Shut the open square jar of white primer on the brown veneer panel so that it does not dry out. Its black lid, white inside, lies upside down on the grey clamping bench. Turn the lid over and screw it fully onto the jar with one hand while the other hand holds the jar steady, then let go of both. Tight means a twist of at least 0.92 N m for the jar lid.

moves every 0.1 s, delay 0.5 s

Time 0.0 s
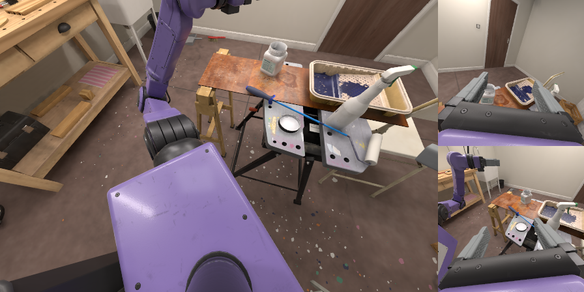C562 R581543276471539587592487536094e570517148 L528533382582509556557493418094e438598347

hold
L502503499500500501500
L504507498499500502500
L510516497498500504500
L516525496496500506500
L524536495494500509500
L531545493493500511500
L536552491492500513500
L538555488492500514500
L537555485492500514500e499468511
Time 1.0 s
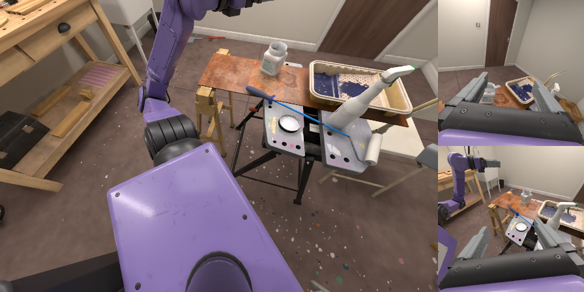C562 R581543276471539587592487536094e570517148 L529535381582511556557493418094e438598347

L536555481492500514500e500458513
L534554476492500514500e503449514
L533554471492501514500e512449516
L529554467491501514500e520453515
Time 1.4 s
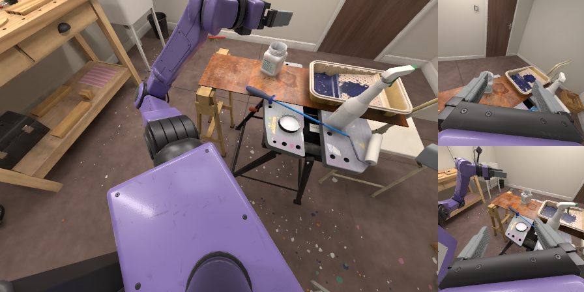C562 R581543276471539587592487536094e570517148 L539549379580526555558494419094e437595347

L526555464491501513500
L522554462491501513500
L518555461491501514500
L517555462491501514500
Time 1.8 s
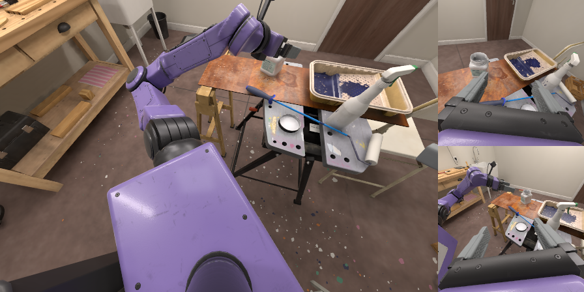C562 R581543276471539587592487536094e570517148 L552569373573544552559496420094e437582352

L516554464491501514500
L516550468492501513500
L516543473493501511500
L513533481495500509500
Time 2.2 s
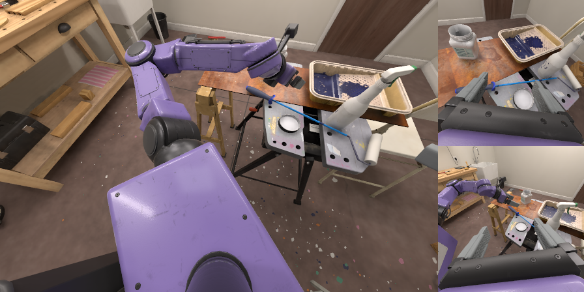C562 R581543276471539587592487536094e570517148 L562588361565560546559497420094e446567357

L510522487496500506500
L506513493
hold
hold
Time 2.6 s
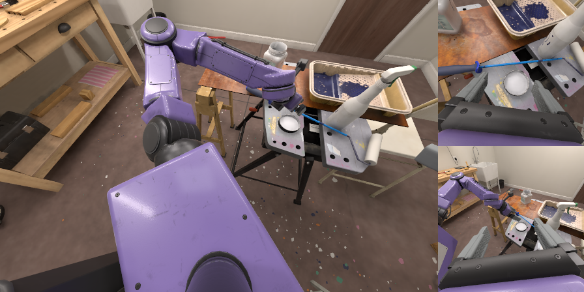C562 R581543276471539587592487536094e570517148 L568607349554575539559499419094e462555360

hold
hold
L500500500
L501503501
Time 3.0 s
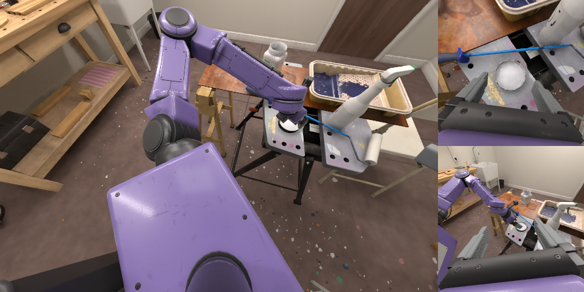C562 R581543276471539587592487536094e570517148 L572617343547581535559500419094e473552360

L501507502
L503515505
L505520506500501500500
L507524507
L508523507
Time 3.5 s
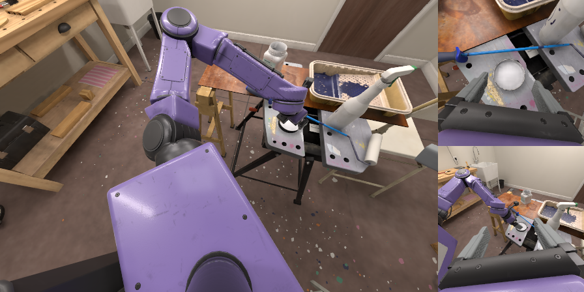C562 R581543276471539587592487536094e570517148 L572617343547581534559500419094e473552360

L509520507
L508516506
L508512505
L507510505
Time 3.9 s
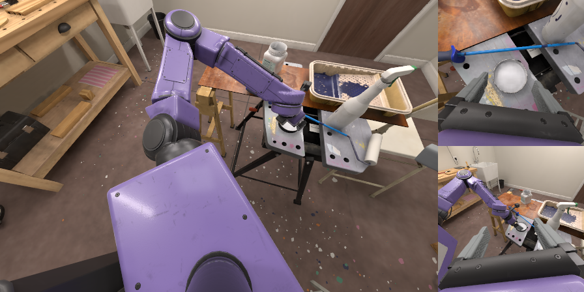C562 R581543276471539587592487536094e570517148 L573623345547581534559500419094e475553360

L505507504
L503505503
hold
L501501500
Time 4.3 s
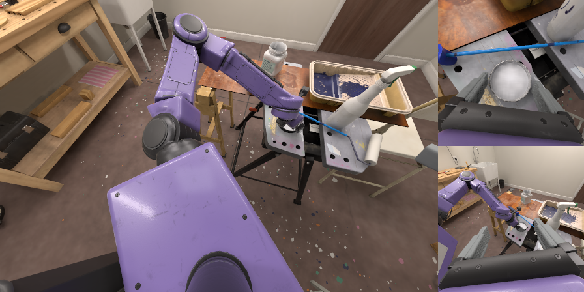C562 R581543276471539587592487536094e570517148 L577630347547581534558500419094e479555361

hold
L500500500500500500460
L500500500500500500460
L500500500500500500490
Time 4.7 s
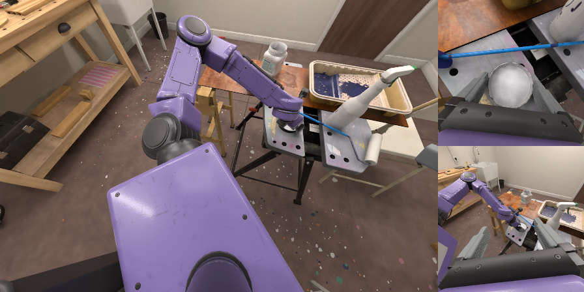C562 R581543276471539587592487536094e570517148 L578632348547581534558500419094e481556361

L500500500500500500490
L500500500500500500490
hold
hold
hold
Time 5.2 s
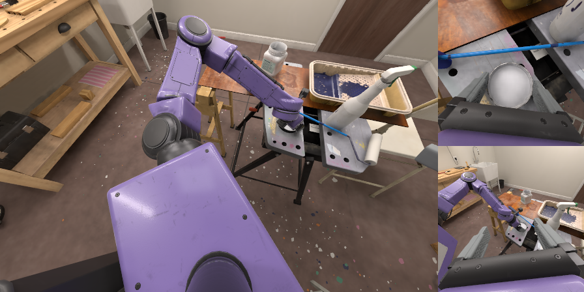C562 R581543276471539587592487536094e570517148 L578632348548581534558500419091e481556361

hold
R498503505501498496500e506503503 L500496500
R495508512502496492500e513505508 L500490500
R491515525503493484500e522507517 L499480500499499501500
R487522536505490477500e525504529 L498472500497498501500
R484527545507487471500e525502539 L494466499492496503500
R482530550509485467500e524501547 L490463498486494504500
R480531552510484466500e523503551 L486465497478492506500
R480531553510484466500e522507554 L483467496472491505500
R480531553511483466500e520511556 L482469494467492503500
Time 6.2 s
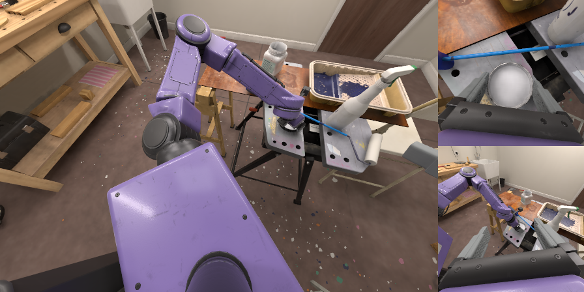C562 R579547281471541587588475541094e576519154 L578628348547582534559500419091e479554361

R480530552512483466500 L482469493465493500500
R481528549514482464500 L483469493464494497500e469512499
R483525543516481463500 L485469493464495494500e469514498
R488518532518480461500 L486468493465496490500e466517496
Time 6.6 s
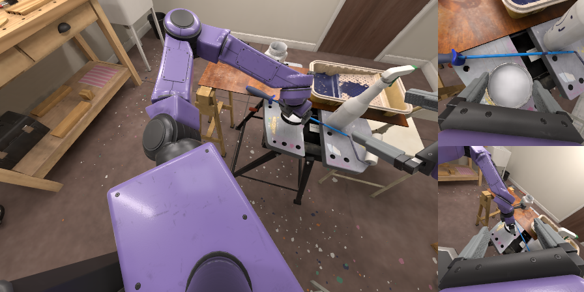C562 R574556296472543586566444550094e582519166 L575617348542587525564491424091e474552360

R492510520520480461500 L487468494466496487500
R496503510522481460500 L487468495467496484500
R498500504523482460500 L488467496468496482500
R500498501525484460500 L488467497469497479500
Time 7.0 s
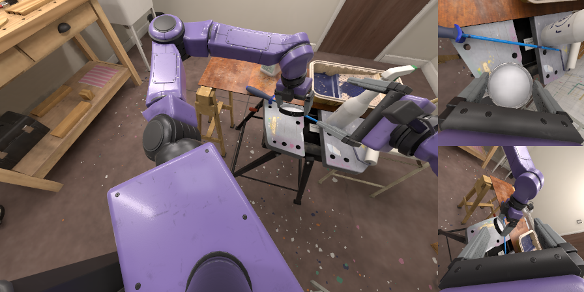C562 R566568316472543586520415549094e590525190 L568605345541590487571460442091e461557360

R500497500526486461500 L489468498470497478500
R500497500527488461500 L490471499474496478500
R500496501528491461500 L491475500478496481500
R500497501528494462500 L493481500484497485500
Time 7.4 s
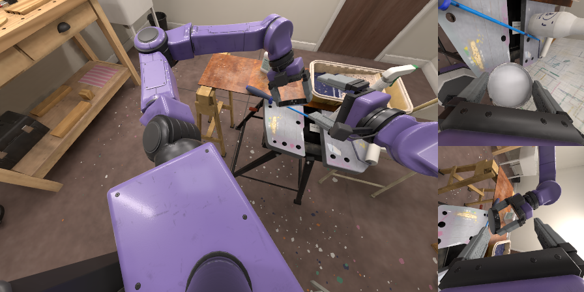C562 R563571324470535588467409525094e595534194 L564593343555571456564430468091e449565358

R500497502528497463500e504510501 L496487500489498490500
R499499506524499469500 L498494501494499495500
R496500512519500476500
R494503519512500486500
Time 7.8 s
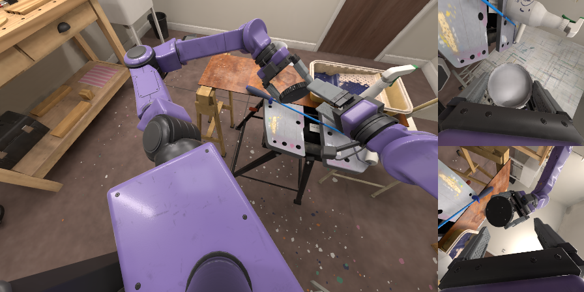C562 R563570324468524592430429494094e599543193 L560584342570541441546412494091e441572355

R493505522506500493500
R494505520
R496504514
hold
